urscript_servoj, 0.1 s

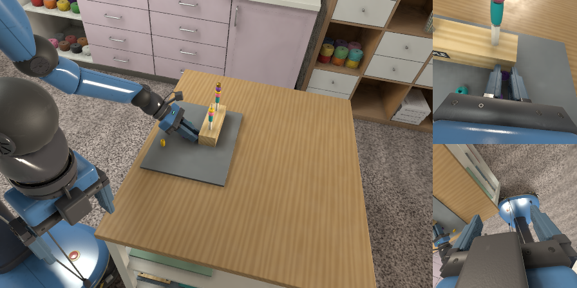R joints -35 38 77 0 -115 35, 533 107 344, 0 0 -100, 0 -100 0, 94. L joints 73 9 47 73 -39 79, 344 611 35, 73 34 -59, 42 -91 0, 18. Torso joints 845. Base. Camera 809 43 771, -37 58 -73, 80 60 7
servoj([-0.6174, 0.6625, 1.3489, -0.0001, -2.0098, 0.6174]) # right
rq_move(0) # right
servoj([1.2664, 0.1536, 0.8224, 1.2731, -0.6740, 1.3723]) # left
rq_move(207) # left
set_torso([0.845])
set_base([0.000, 0.000, 0.0000])

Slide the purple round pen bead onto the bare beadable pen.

servoj([-0.6169, 0.6614, 1.3512, 0.0002, -2.0106, 0.6170]) # right
servoj([1.2714, 0.0828, 1.0413, 1.1108, -0.7338, 1.5817]) # left
rq_move(217) # left
